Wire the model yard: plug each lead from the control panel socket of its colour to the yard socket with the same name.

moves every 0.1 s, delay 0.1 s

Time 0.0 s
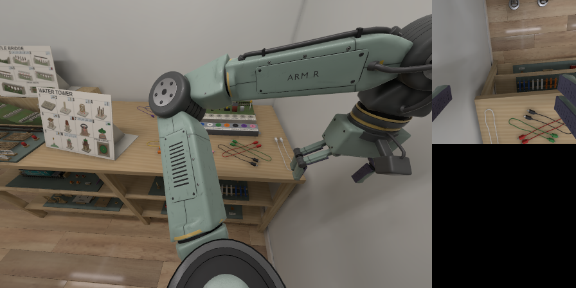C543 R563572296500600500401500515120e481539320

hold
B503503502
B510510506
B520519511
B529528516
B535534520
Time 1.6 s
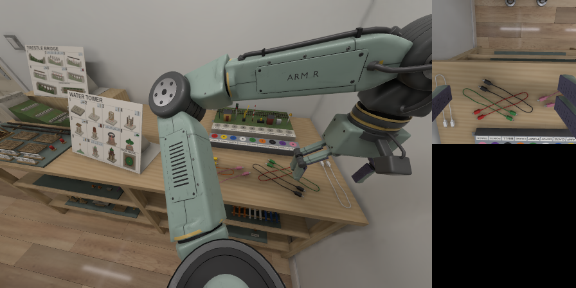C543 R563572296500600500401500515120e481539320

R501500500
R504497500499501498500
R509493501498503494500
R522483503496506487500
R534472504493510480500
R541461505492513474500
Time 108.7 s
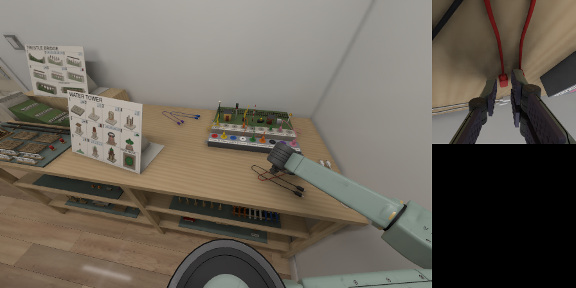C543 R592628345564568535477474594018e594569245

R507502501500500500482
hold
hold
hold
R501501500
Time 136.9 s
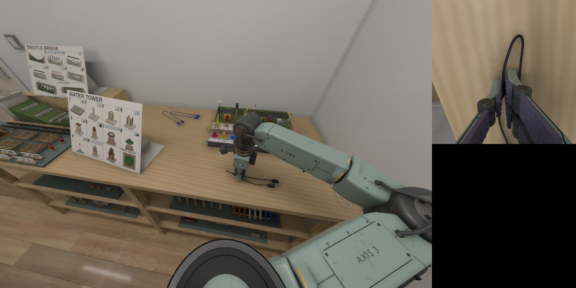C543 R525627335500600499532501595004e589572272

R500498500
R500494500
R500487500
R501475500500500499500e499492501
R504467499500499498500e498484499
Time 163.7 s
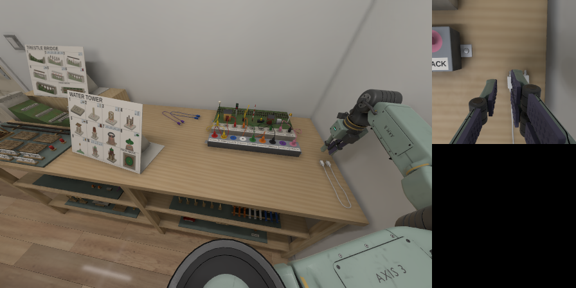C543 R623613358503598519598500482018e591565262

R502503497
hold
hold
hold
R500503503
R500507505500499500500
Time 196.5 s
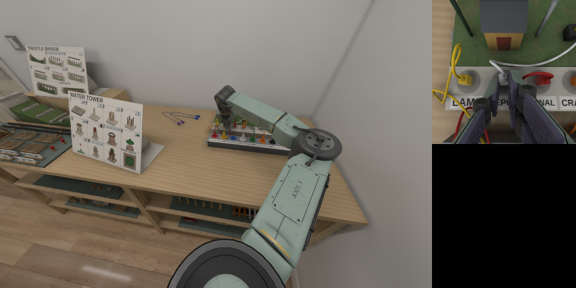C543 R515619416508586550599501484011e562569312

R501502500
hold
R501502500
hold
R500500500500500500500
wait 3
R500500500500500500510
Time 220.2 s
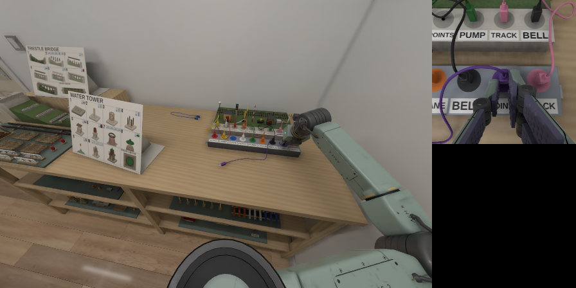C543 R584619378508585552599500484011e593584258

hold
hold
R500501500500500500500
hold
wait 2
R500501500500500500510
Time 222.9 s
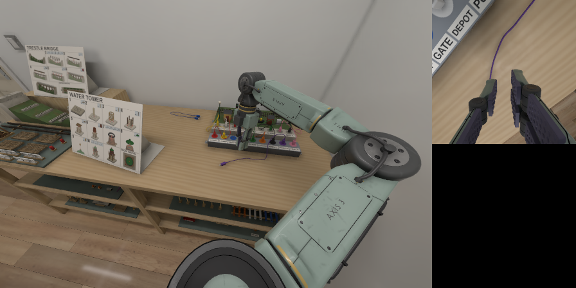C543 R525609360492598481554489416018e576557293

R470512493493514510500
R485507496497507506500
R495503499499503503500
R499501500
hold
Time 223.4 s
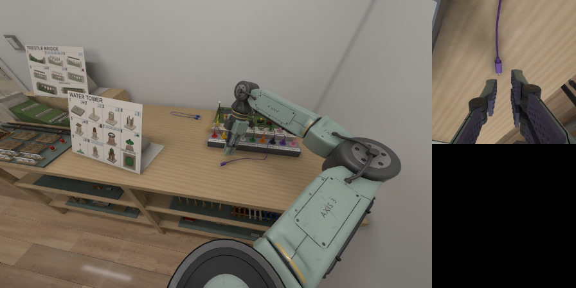C543 R514613358477594476539486409018e575563296

hold
hold
hold
R500502500
R500503500
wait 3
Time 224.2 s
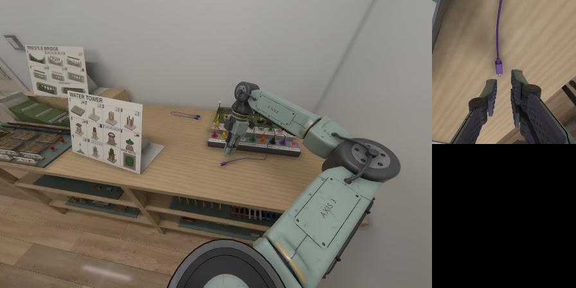C543 R514614358476594476539486409018e575563296

R500503500498500502500
R499507501496500504500
R499515502491501508500
R499522502487501512500
R499526502486501513500
R499525501488501510500
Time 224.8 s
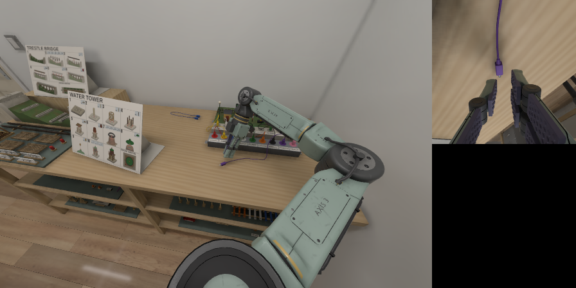C543 R514619359466587465541480411018e575571299

R499520500493501506500
R500514500498500502500
R498509499
R495505498
R494503497
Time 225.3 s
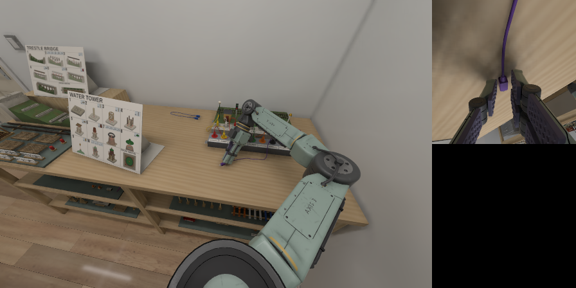C543 R513629359458579456542474413018e573580302

R495502497500500500482
R497501498
hold
hold
hold
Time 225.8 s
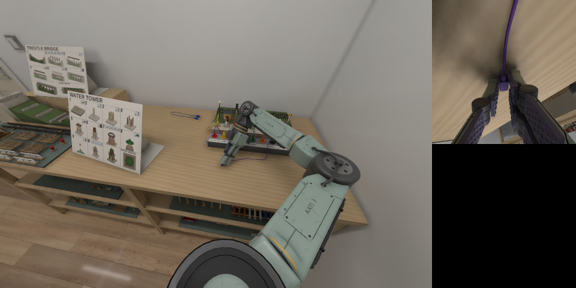C543 R511630358458579456542474413012e573580302

hold
hold
hold
hold
hold
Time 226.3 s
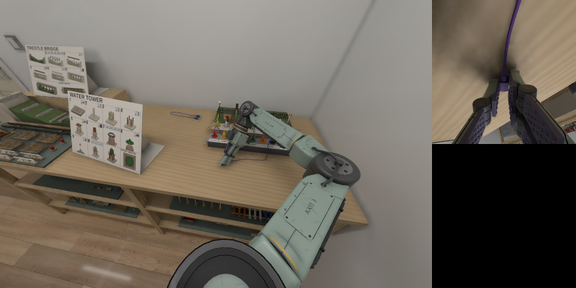C543 R511630358458579456542474413011e573580302

R499493500
R500483501
R502463503502498498500
R506448506503496496500e493462504
R513444514507490491500e483447509
R520448522511484486500e474437509
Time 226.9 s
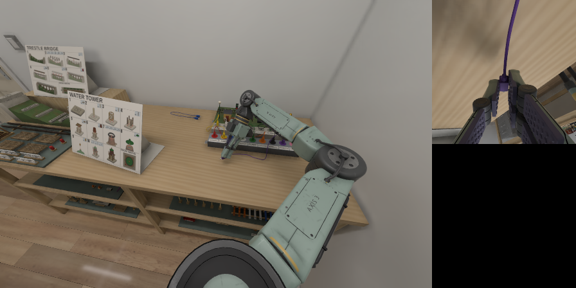C543 R512616359461581457544475414011e572571303

R525459527515480483500e473445507
R529468530518478482500
R531482530520478482500
R532493530522478483500e501488492
R533500530523478484500
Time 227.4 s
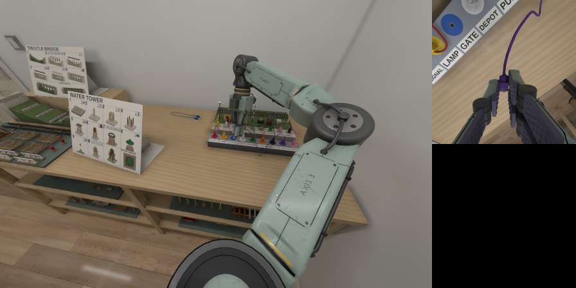C543 R525597372498597475565482426011e561548305

R534503530524479486500
R534503530525479488500e524504477
R534503530525480489500e530517476
R535504531526481491500
R536505531527481492500
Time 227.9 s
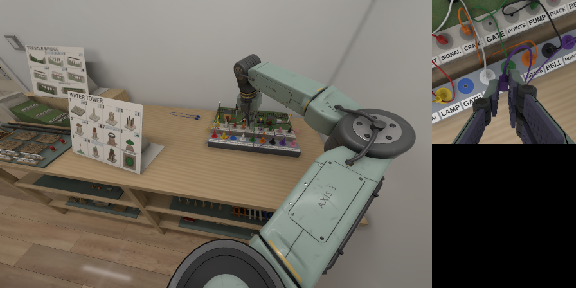C543 R542597388523595520586490449011e570548296

R535504530527481494500
R534505530527482496500
R531506527524484498500
R527509522521487499500
R517517514514491499500
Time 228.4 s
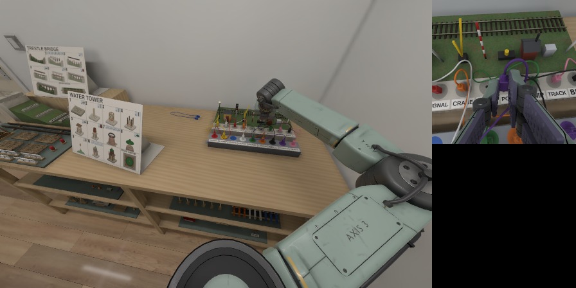C543 R559599404518573566597498476011e584561280

R508524506507496500500
R502523502503499500500
R501517501
R500508500
hold
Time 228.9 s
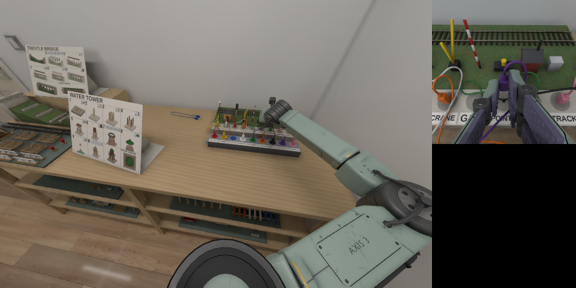C543 R564608408512563577599500484011e588573276

hold
R497505495
R494511490
R495518492
R498519497
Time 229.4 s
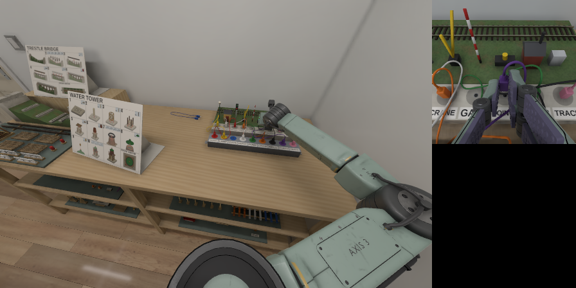C543 R563611406513563577599500484011e589574275

R500516500
R500509501
R501503508
R503501517
R504501524
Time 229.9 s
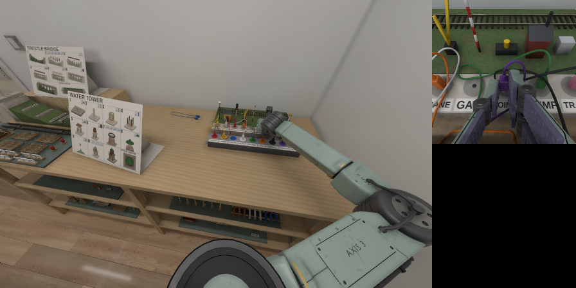C543 R562617406512563577599500484011e589578275

R504501526
R504500523
R503499517
R501497504
R499493492e503492493
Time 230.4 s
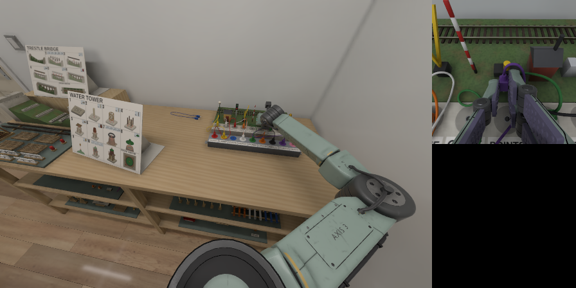C543 R564617418512563577599500484011e585579285

R497487478
R496484471
R499483478
R502485490
R503491497
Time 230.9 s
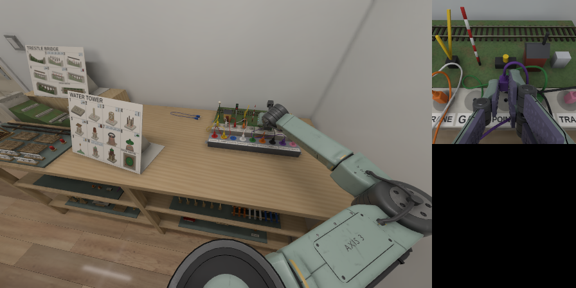C543 R563611408513562577599500484011e588574277

hold
hold
hold
R499508500
R499515499
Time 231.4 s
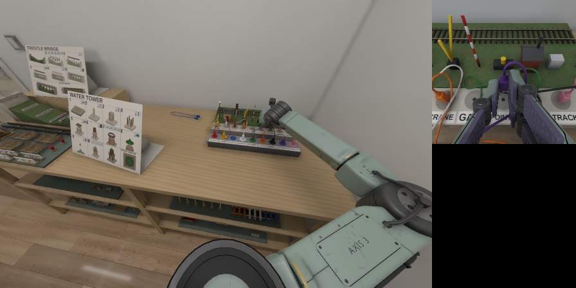C543 R564609408512563577599500484011e588573276

R499519499
R499518500
R499515500499500500500
R500510500497500501500
R501507500494500501500
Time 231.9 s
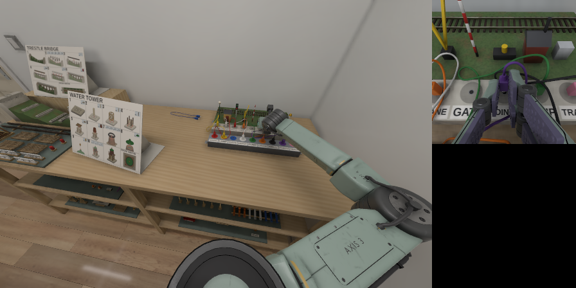C543 R564617407512563577599500484011e588578276

R500505500493500501510
R500505500494500501507
hold
hold
R501500500499500500500
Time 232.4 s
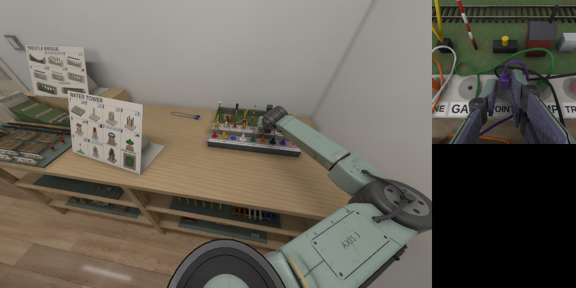C543 R564619408511569571599501484018e587576279

R501497500493500501500
R501493500487500502500
R500490501484500502500
R500491501483500503500
R500492502483500503500
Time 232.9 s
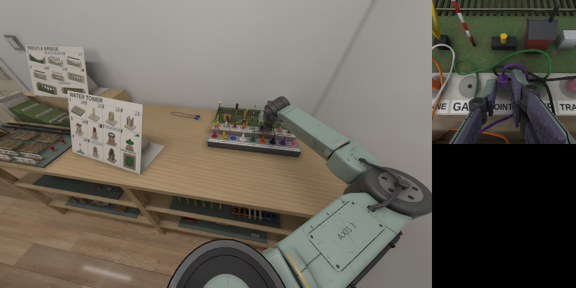C543 R564617408510579560599500484018e584570284

R500493501484500502500
R499495501490500501500
hold
hold
R500500500500500500490
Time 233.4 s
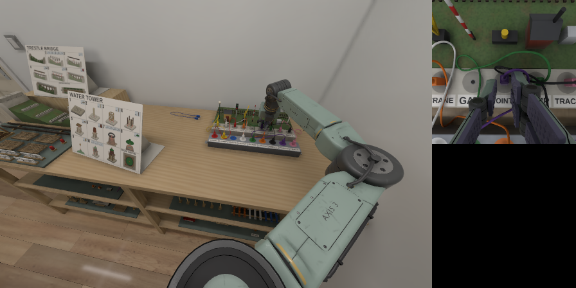C543 R564614408507591542599500484018e577566294

hold
hold
hold
R500501500
R500504500
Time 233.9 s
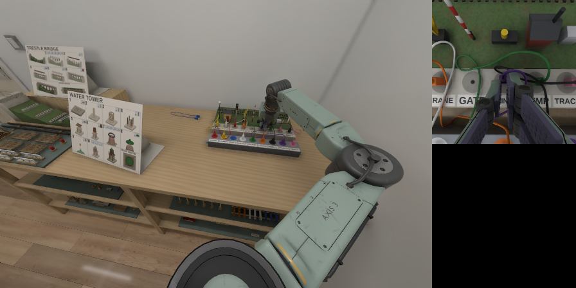C543 R564614408507591542599500484006e577566294

R500508500
R500511500
R500515500
R501518500
R501520501
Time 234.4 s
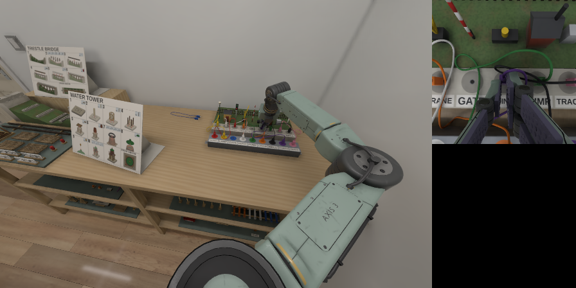C543 R564615409507590543599500484006e578567294

R501520501
R500519501
R500513501
R500505501
R500504501
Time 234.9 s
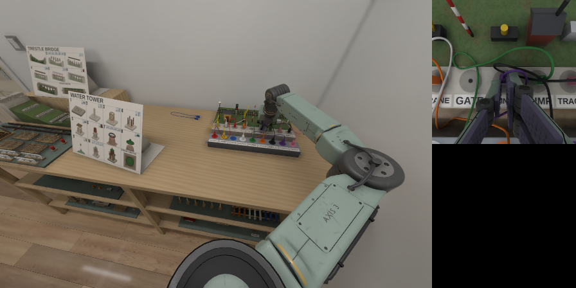C543 R564617408507590543599500484006e578568294

hold
hold
R500504501500500500512
R500503501
hold
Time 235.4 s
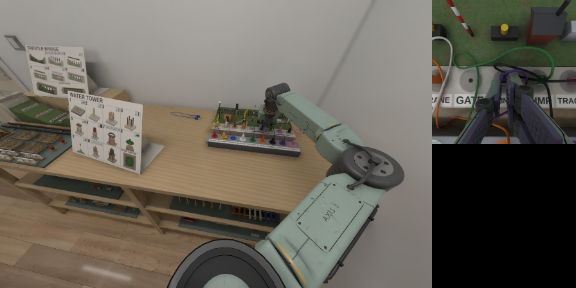C543 R564616408507590542599500484008e578567294

R500502500
R500498499
R500490496
R499478493
R499466492
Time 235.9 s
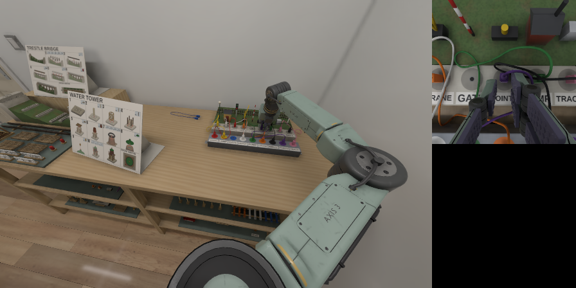C543 R564614407507590542599500484018e578566293

R499458493
R500455496
R500453498
R499454500
R499459500
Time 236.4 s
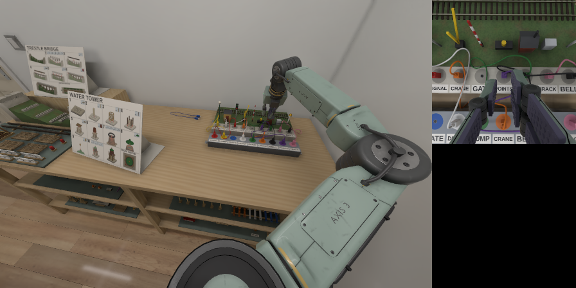C543 R563592404507590542599500484018e577556291

R500465500
R501478500
R500489501
R500496501
R500499500
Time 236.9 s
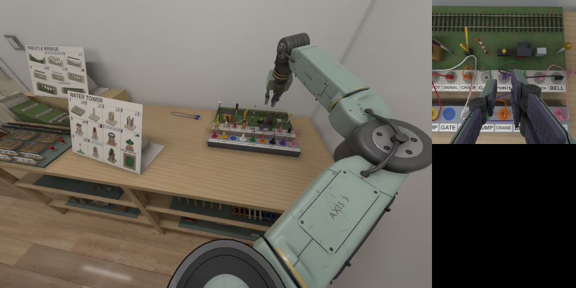C543 R563579404507590542599500484018e573549293

hold
hold
hold
B505504504
B514512512
R499501502499500500500 B524521520
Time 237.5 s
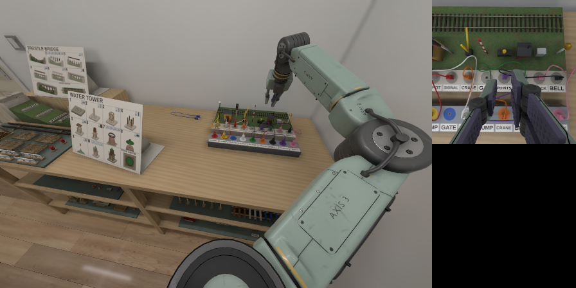C543 R563578404507590542599500484018e572549293

B533529527
R499501501 B540535533
B545539537
B546540539
B546540539
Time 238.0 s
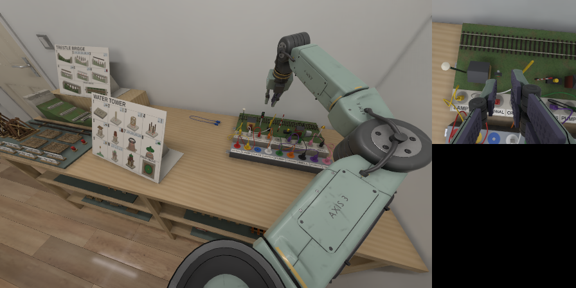C543 R563579404507591542599500484018e572549293

B543538536
B539534532
B531528526
B523520520
B513511511
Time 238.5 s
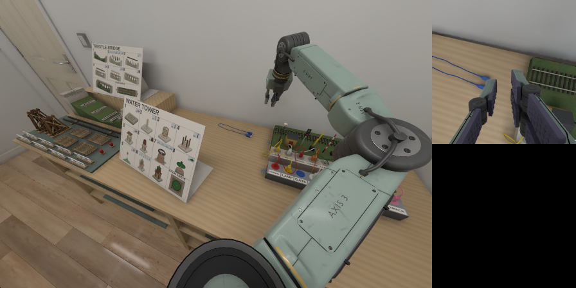C543 R563579404507591541599500484018e573549293

hold
hold
hold
hold
hold
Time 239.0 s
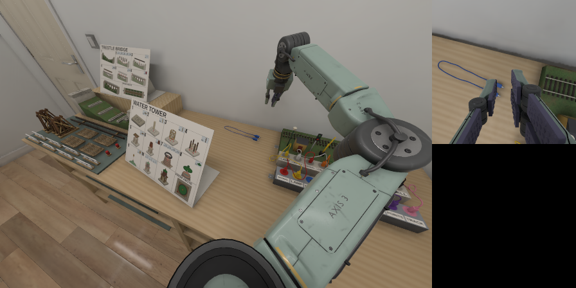C543 R563578404507591542599500484018e572549293

hold
hold
R499499500499498500500
R499498500497496500500
R497498499493490500500
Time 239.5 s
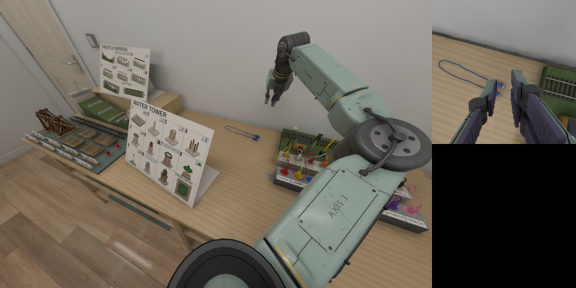C543 R563578404506591541599500486018e572549293

R495499499489484499500
R493501500486479497500
R492504500484477496500
R492512499484476494500
R492521499484476493500
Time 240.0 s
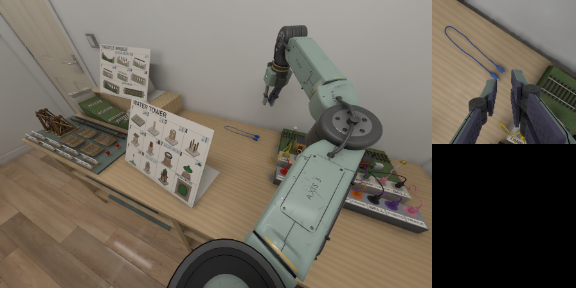C543 R560579404500598520598496519018e563549304

R492529499485476492500
R490533500486476490500
R490535499487476489500
R490535499488477488500
R490536498489477487500
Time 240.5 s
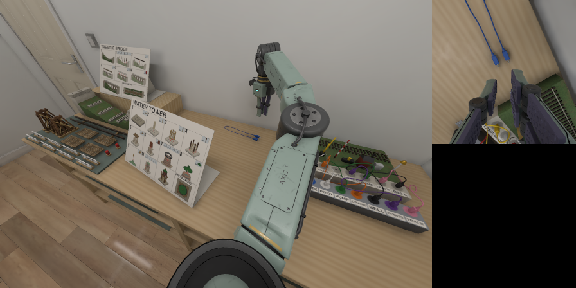C543 R555595403513599497580492560018e550554316

R489535499490477486500
R490532498492479487500
R491528498494482489500
R494519499497488492500
R497510500499494495500
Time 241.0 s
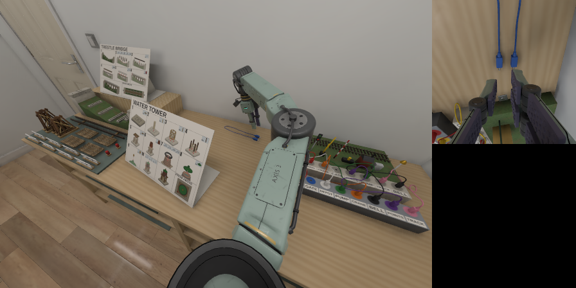C543 R550612402537592492550488586018e548559319

hold
R500501500500499500500
hold
hold
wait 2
R500499499
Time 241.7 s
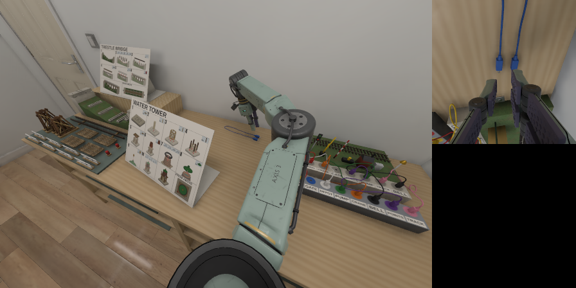C543 R550613402540591493546487588018e549560319

hold
hold
hold
R500502500499501497500
R500506500499503493500
R499515501497506486500
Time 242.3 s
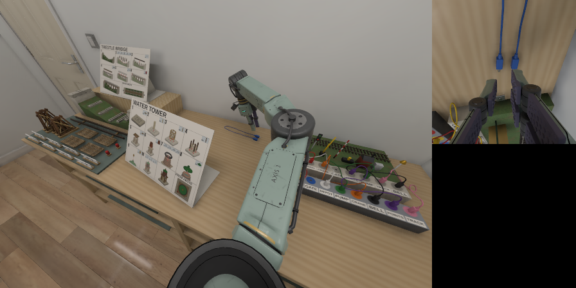C543 R550614402543590492547486587018e548560320

R499522501496508479500
R498526502495509477500
R499525501495509479500
R499522500497506486500
R500517500
